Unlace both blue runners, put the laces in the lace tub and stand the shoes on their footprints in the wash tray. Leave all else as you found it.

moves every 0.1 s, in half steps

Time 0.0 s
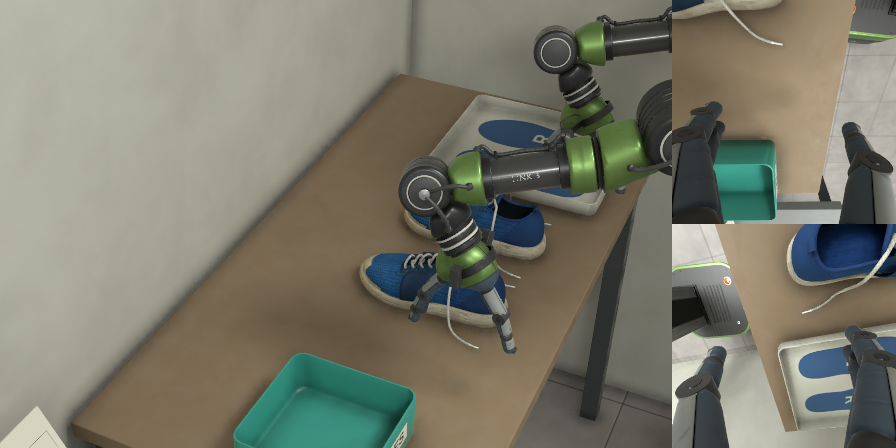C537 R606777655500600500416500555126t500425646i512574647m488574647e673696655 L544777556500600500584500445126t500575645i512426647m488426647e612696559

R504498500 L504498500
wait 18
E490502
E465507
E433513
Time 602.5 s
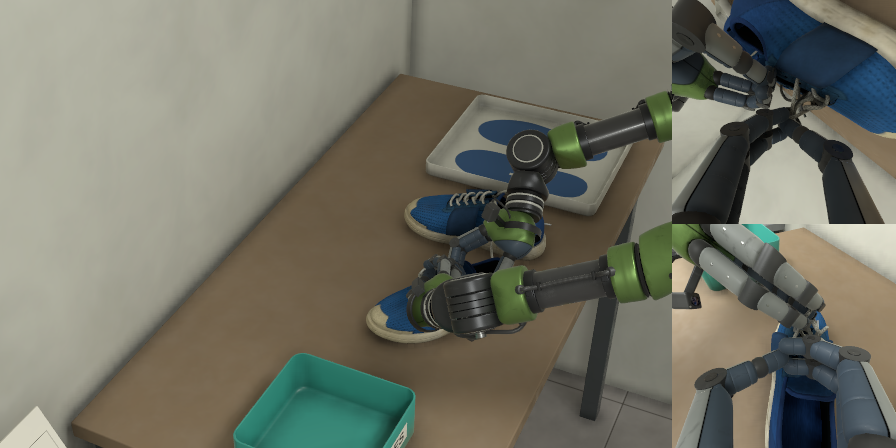C537 R547786591428561466449486585000t500496629i512504631m488506629e654709622 L536780591507527596427567486000t500504645i512497647m488498646e619711524

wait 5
L496492500
R511516500 L494490501
L491488500
hold
hold
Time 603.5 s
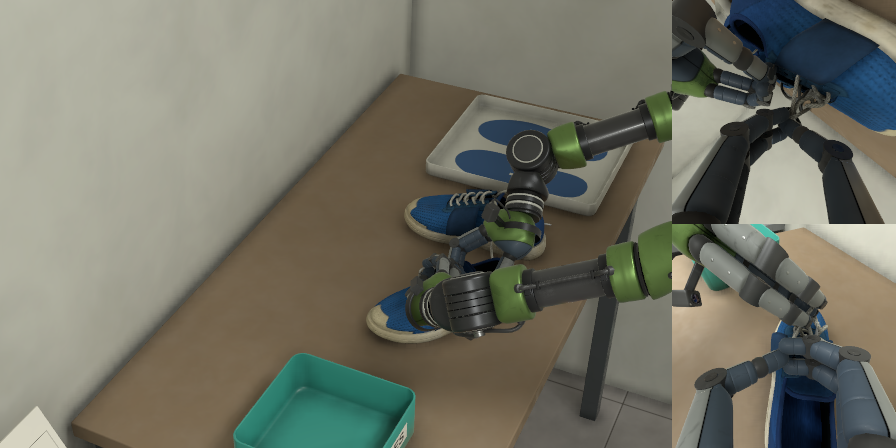C537 R546786591428560466449486585000t500496629i512504631m488506629e654709622 L535779591507527596427567486000t500504645i512497647m488498646e619711524

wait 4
L494490501
L491488500
L491486500
hold
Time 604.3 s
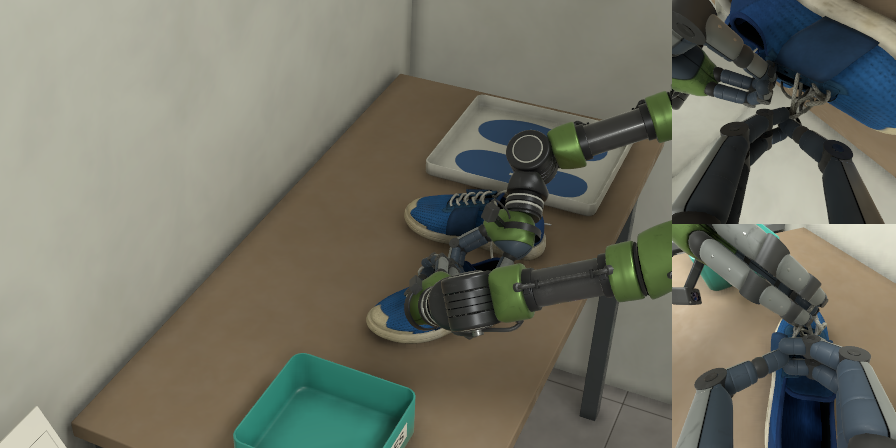C537 R546786591428560466449486585000t500496629i512504631m488506629e654709622 L535779591507527596427567486000t500504645i512497647m488498646e618711524

L491488500
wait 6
L493490499
L491488500
L489486500
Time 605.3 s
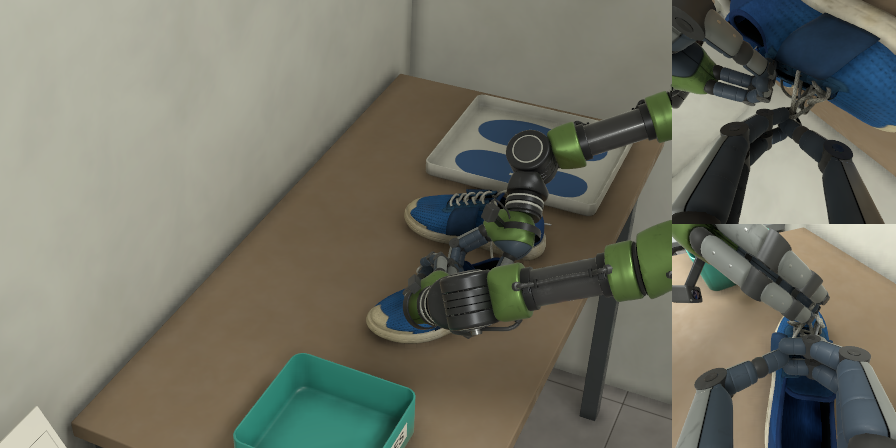C537 R546786591428560466449486585000t500496629i512504631m488506629e654709622 L535779591507527596427567486000t500504645i512497647m488498646e618711524

hold
L491486500
hold
hold
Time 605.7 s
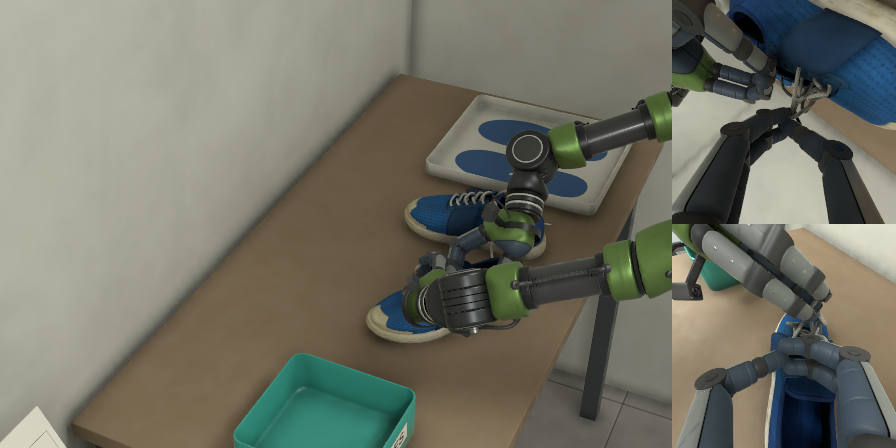C537 R546786591428560466449486585000t500496629i512504631m488506629e654709622 L534778591507527596427567486000t500504645i512497647m488498646e618711524

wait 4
L493490499
L491488500
hold
L491488500
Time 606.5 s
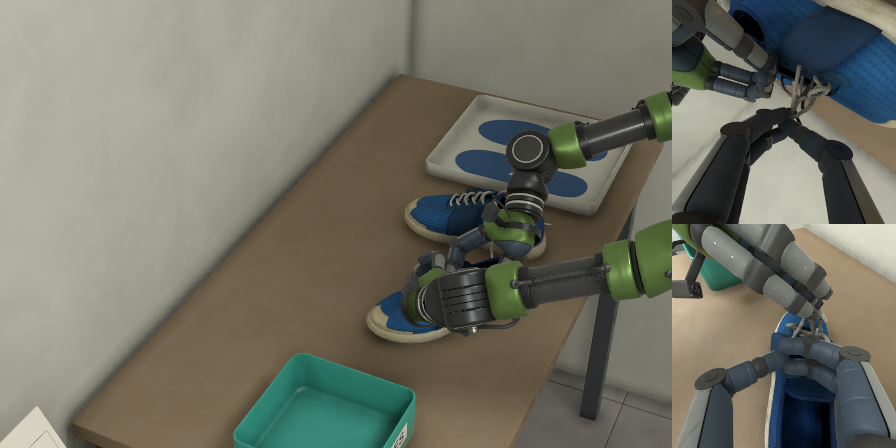C537 R546786591428560466449486585000t500496629i512504631m488506629e654709622 L534778591507527596427568486000t500504645i512497647m488498646e618711524

L491488500
hold
hold
hold
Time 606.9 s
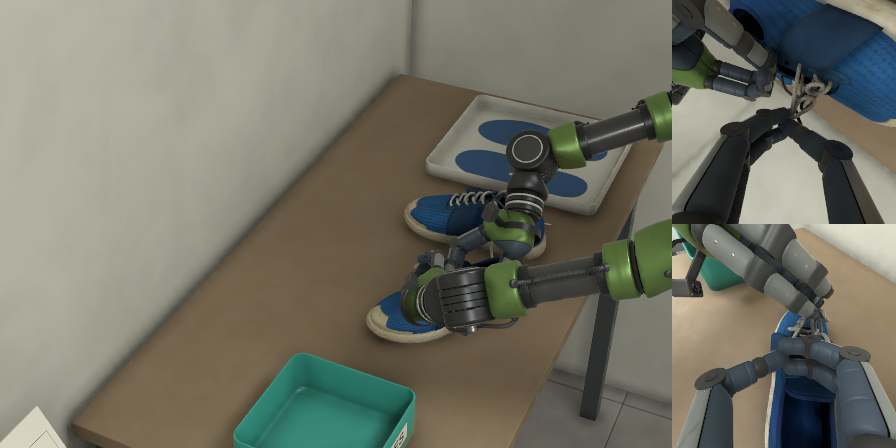C537 R546786591428560466449486585000t500496629i512504631m488506629e654709622 L533777591507527596428568486000t500504645i512497647m488498646e618711524

hold
hold
hold
hold
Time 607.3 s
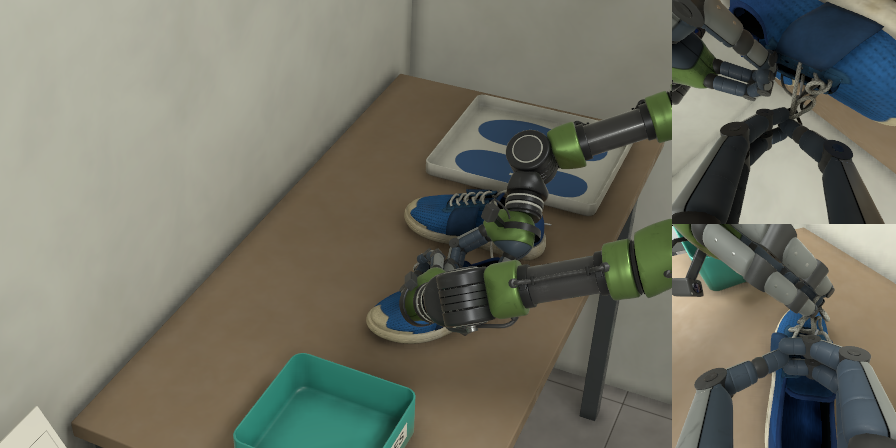C537 R546786591428560466449486585000t500496629i512504631m488506629e654709622 L533777591507527596427567486000t500504645i512497647m488498646e618711524

hold
hold
hold
hold
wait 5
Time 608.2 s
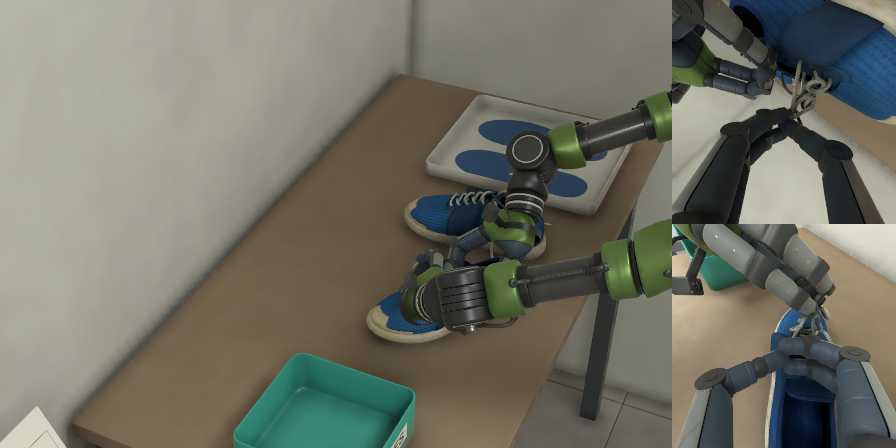C537 R546786591428561466449486585000t500496629i512504631m488506629e654709622 L533777591507527596427567486000t500504645i512497647m488498646e617711524

R513514499
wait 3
L496492500
L493490499
L491488500
L489486500
L488484499
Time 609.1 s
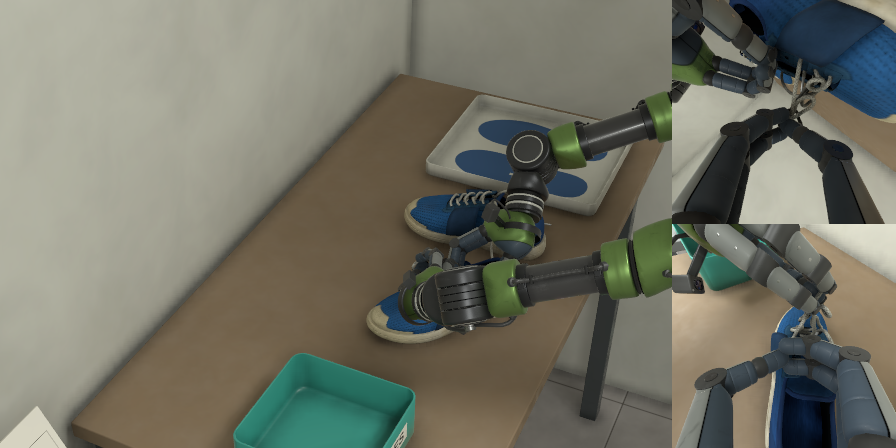C537 R546786591428560466449486585000t500496629i512504631m488506629e654709622 L533777591507527596427567486000t500504645i512497647m488498646e617711524

L489484500
hold
hold
hold
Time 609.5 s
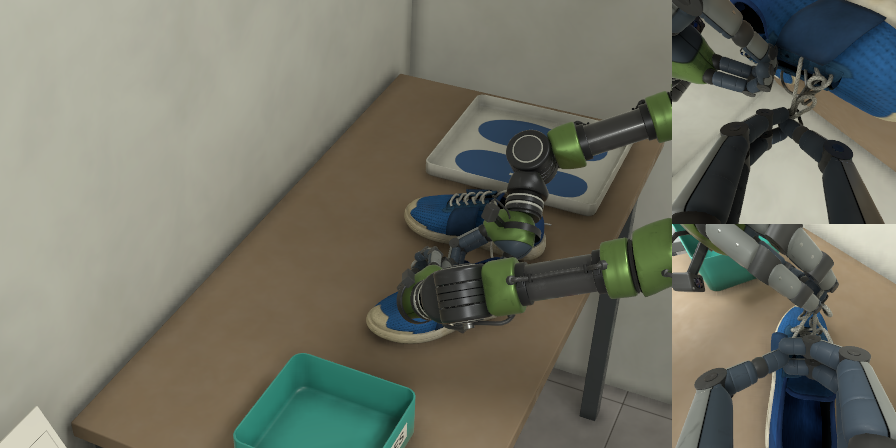C537 R546786591428560466449486585000t500496629i512504631m488506629e654709622 L532776591507527596428568486000t500504645i512497647m488498646e617711524

hold
hold
hold
hold
L493488499
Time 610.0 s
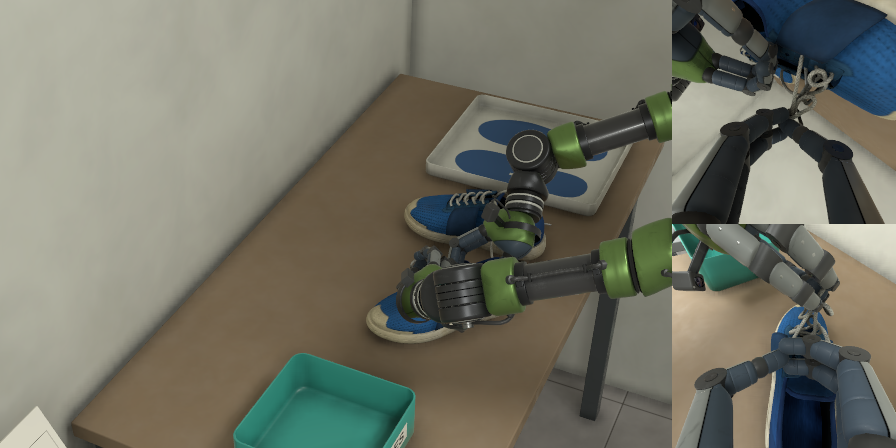C537 R546786591428560466449486585000t500496629i512504631m488506629e654709622 L532776591507527596427567486000t500504645i512497647m488498646e617711524

hold
L490486498
L488484499
L485482500
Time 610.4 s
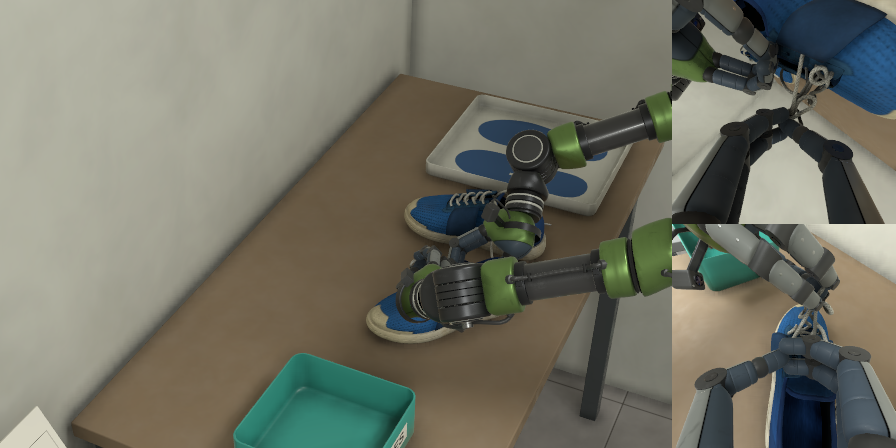C537 R546786591428560466449486585000t500496629i512504631m488506629e654709622 L532776591507527596428568486000t500504645i512497647m488498646e617711524

L485480500
hold
L487482499
hold
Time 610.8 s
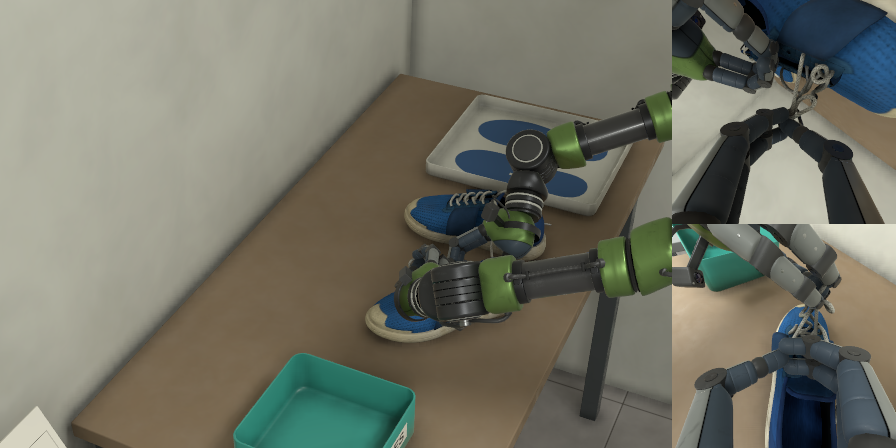C537 R546786591428560466449486585000t500496629i512504631m488506629e654709622 L531775591507527596428568486000t500504645i512497647m488498646e617711524

hold
hold
hold
hold
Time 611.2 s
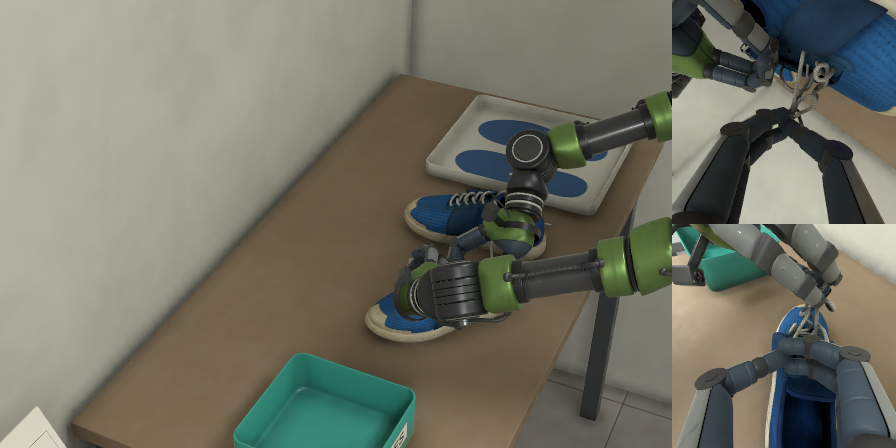C537 R546786591428560466449486585000t500496629i512504631m488506629e654709622 L531775591507527596428568486000t500504645i512497647m488498646e616711524

hold
hold
hold
hold
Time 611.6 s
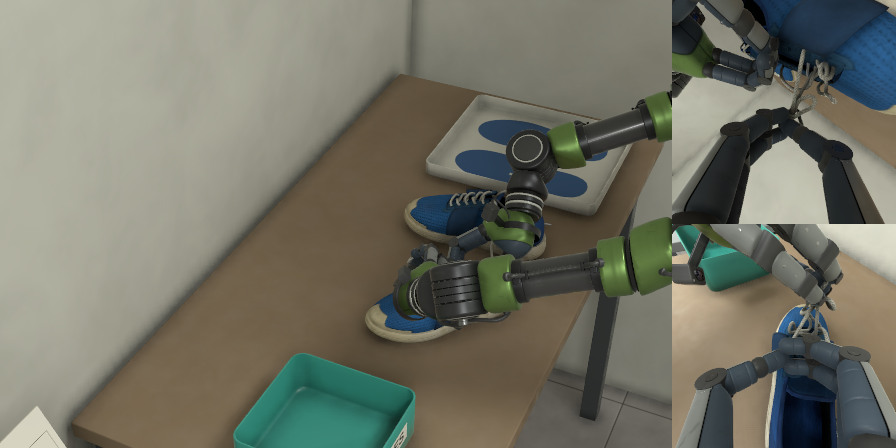C537 R546786591428560466449486585000t500496629i512504631m488506629e654709622 L531775591507527596428568486000t500504645i512497647m488498646e616711524

hold
hold
hold
hold
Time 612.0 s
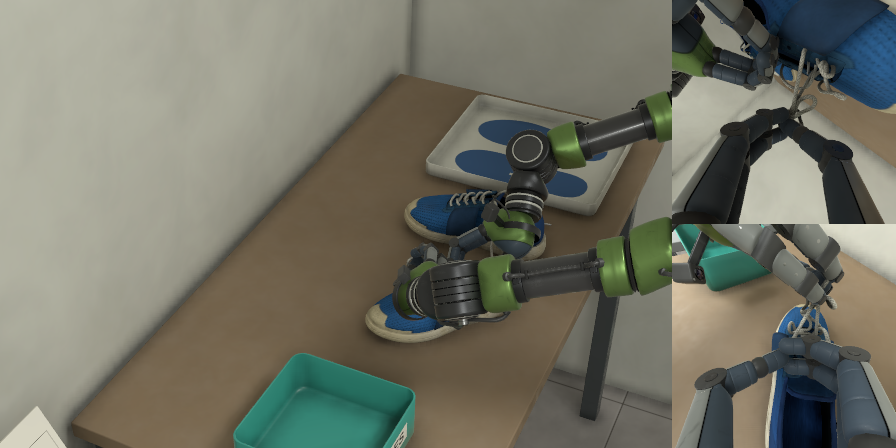C537 R546786591428560466449486585000t500496629i512504631m488506629e654709622 L531774591507527596428568486000t500504645i512497647m488498646e616711524

hold
hold
hold
Rt500500499
hold
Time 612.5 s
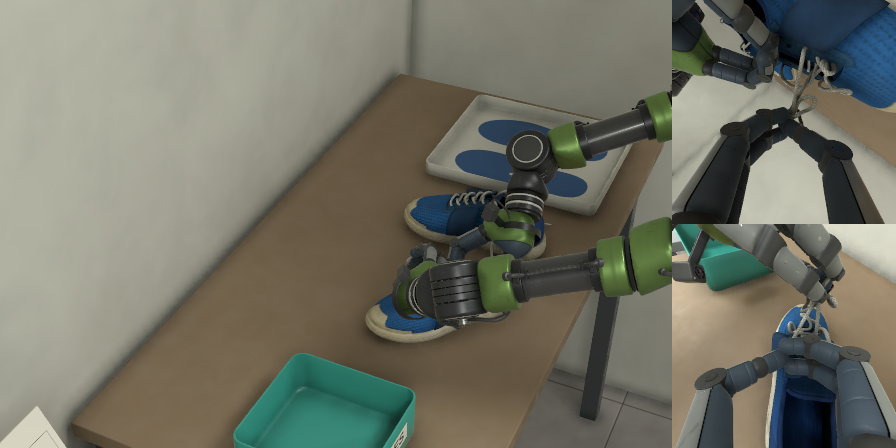C537 R546786591428560466449486585000t500496628i512504631m488506629e654709622 L531774591507527596427567486000t500504645i512497647m488498646e616711524

hold
hold
Rt500501500
hold
R513516499
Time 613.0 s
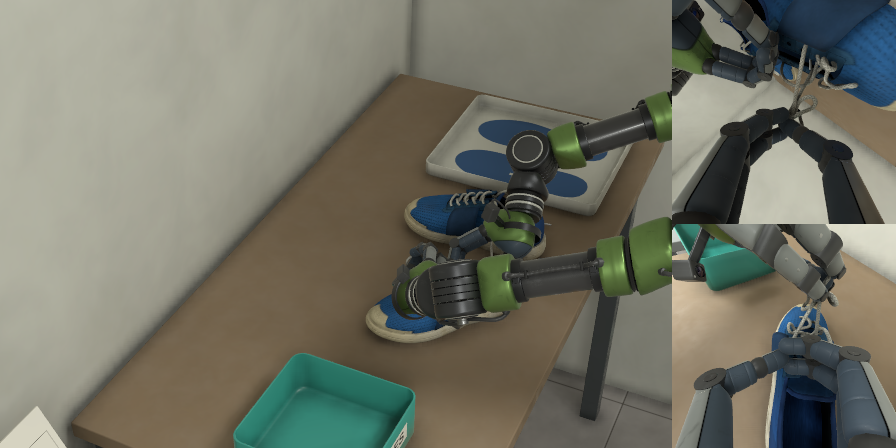C537 R546786591428560466449486585000t500496628i512504630m488506629e654709622 L530774591507527596427567486000t500504645i512497647m488498646e616711524

R513518499 L496492500
L493490499
L491488500
hold
L491488500
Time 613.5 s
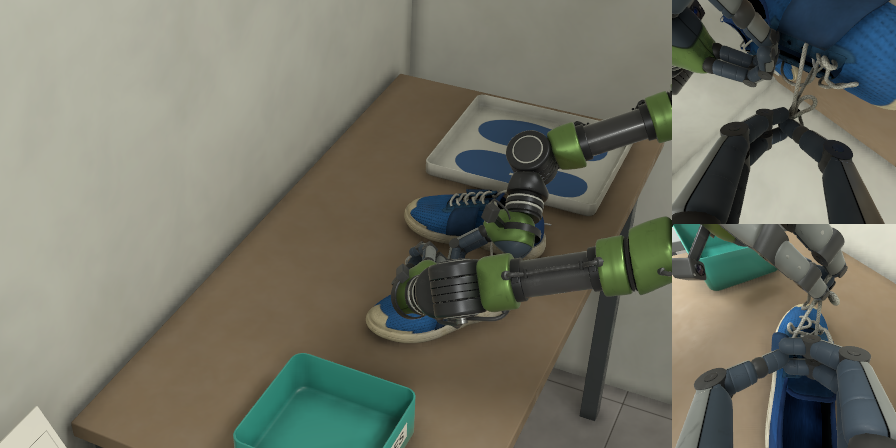C537 R546786591428560466449486585000t500496628i512504630m488506629e654709622 L530774591507527596427567486000t500504645i512497647m488498646e616711524

hold
hold
hold
L491488500
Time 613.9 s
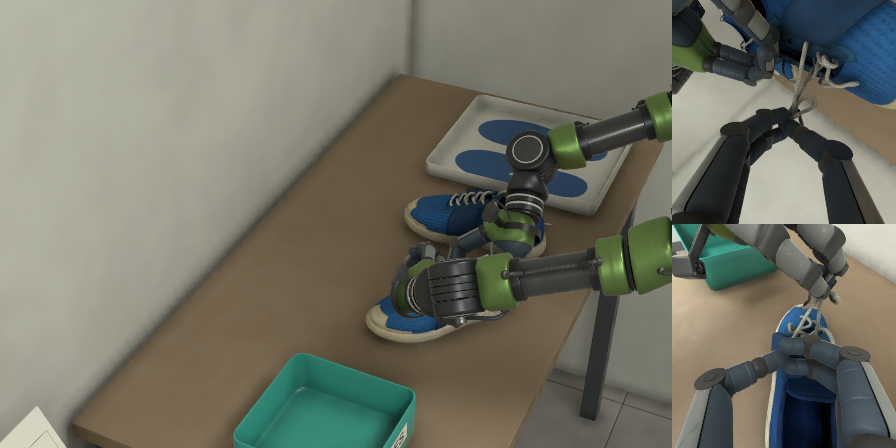C537 R546786591428560466449486585000t500496628i512504630m488506629e654709622 L530774591507527596428568486000t500504645i512497647m488498646e616711524

L491486500
L488486499
L488486499
hold
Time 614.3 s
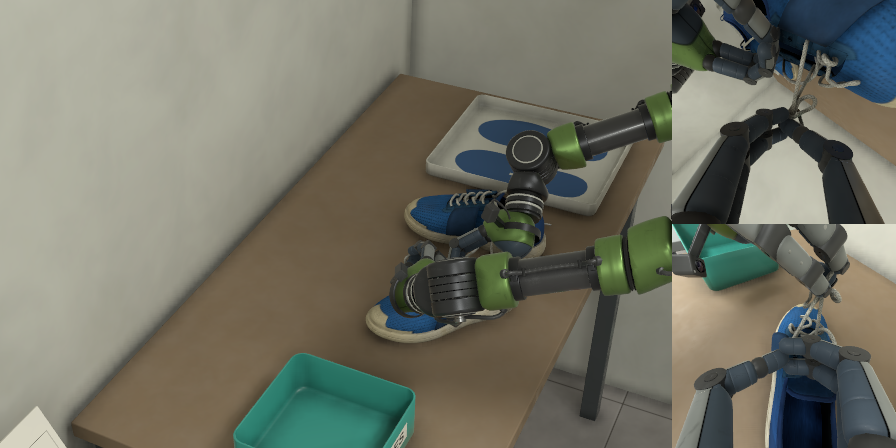C537 R546786591428560466449486585000t500496628i512504630m488506629e654709622 L530773591507527596428568486000t500504645i512497647m488498646e616711525

hold
hold
hold
hold
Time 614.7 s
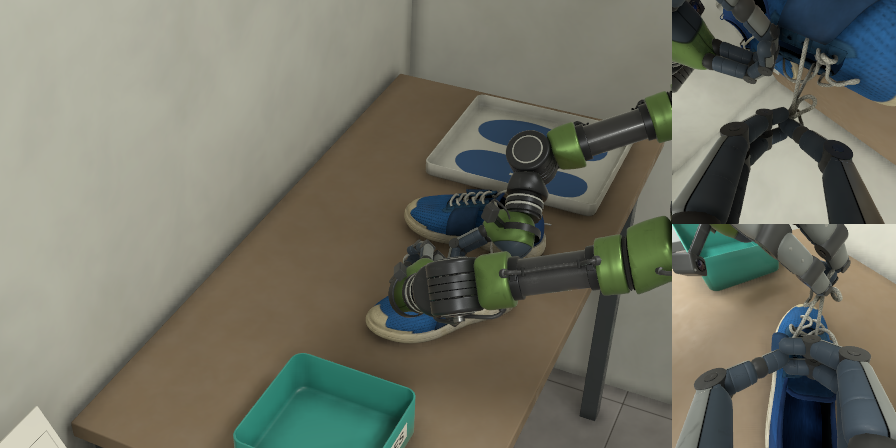C537 R546786591428560466449486585000t500496628i512504630m488506629e654709622 L529773591507527596428568486000t500504645i512497647m488498646e615711525

hold
hold
hold
L493490499
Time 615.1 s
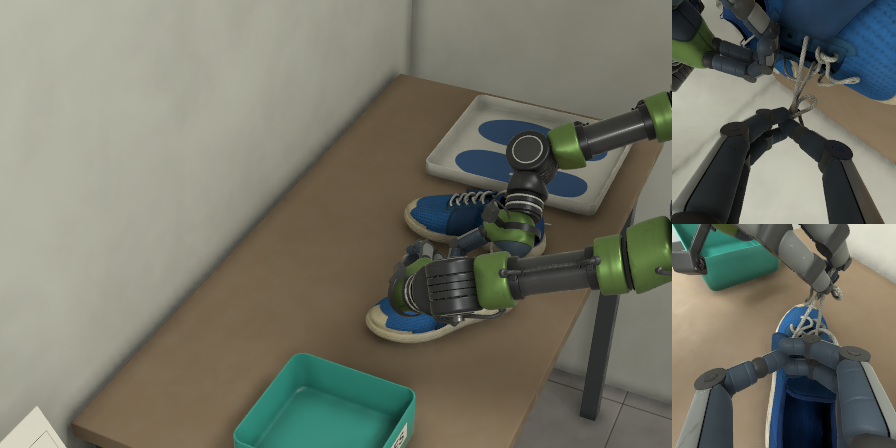C537 R546786591428560466449486585000t500496628i512504630m488506629e653709622 L529773591507527596428568486000t500504645i512497647m488498646e615711525

L491488500
L489486500
hold
hold
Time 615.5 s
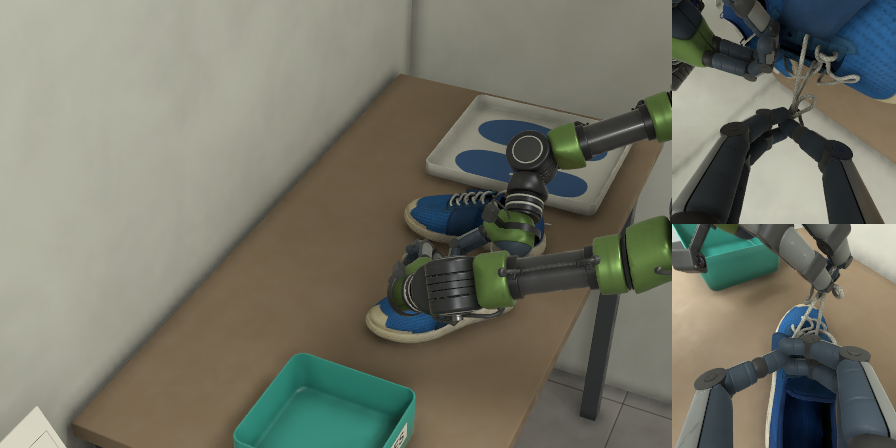C537 R546786591428560466449486585000t500496628i512504630m488506629e653709622 L529772591507527596428568486000t500504645i512497647m488498646e615711525

hold
hold
hold
hold
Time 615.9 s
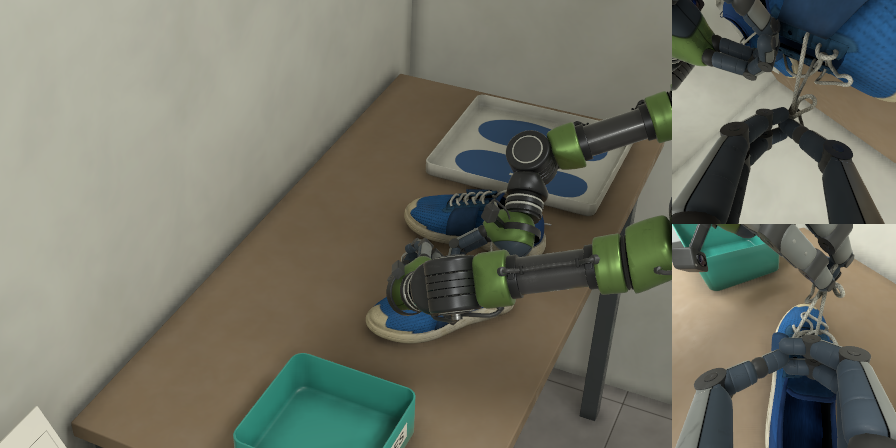C537 R546786591428560466449486585000t500496628i512504630m488506629e653709622 L529772591507527596428568486000t500504645i512497647m488498646e615711525

hold
L493488499
L491488500
L489486500
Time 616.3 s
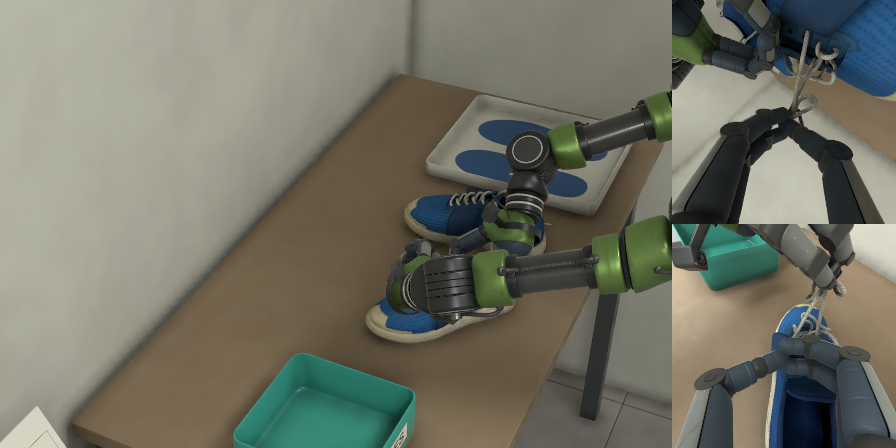C537 R546786591428560466449486585000t500496628i512504630m488506629e653709622 L528772591507527596427567486000t500504645i512497647m488498646e615711525

hold
hold
hold
hold
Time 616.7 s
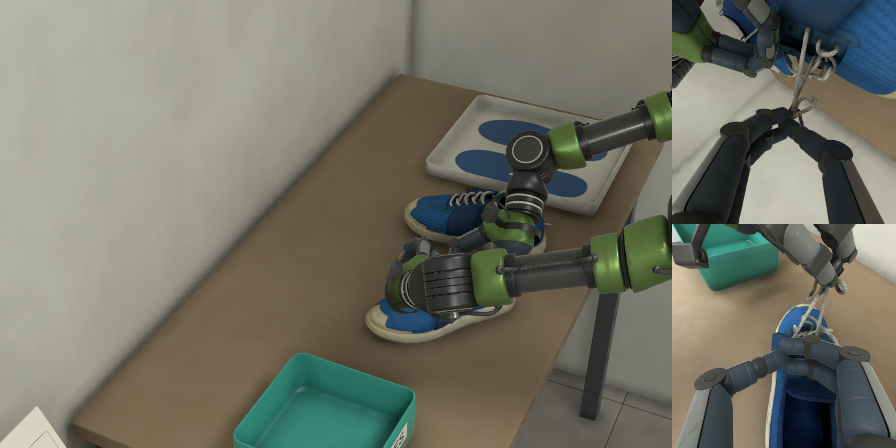C537 R546786591428560466449486585000t500496628i512504630m488506629e653709622 L528771592507527596427567486000t500504645i512497647m488498646e615711525

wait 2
L493490499
hold
L491488500
L491486500
L491486500
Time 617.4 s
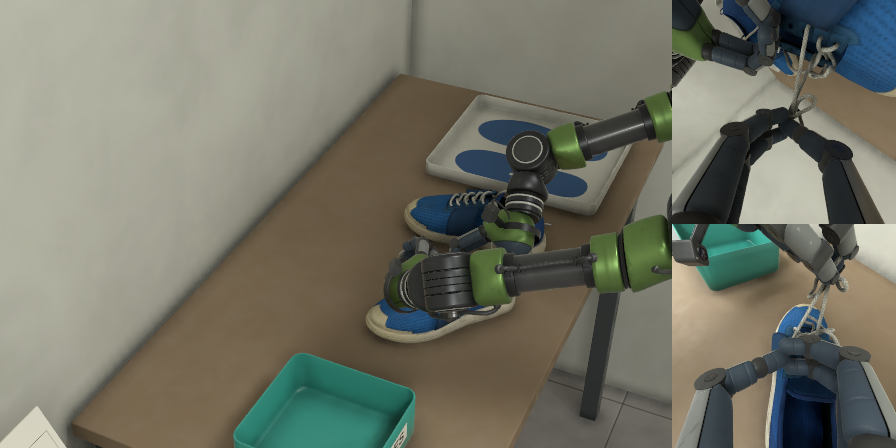C537 R546786591428560466449486585000t500496628i512504630m488506629e653709622 L528771591507527596428568486000t500504645i512497647m488498646e614711525

hold
L491488500
hold
hold
hold
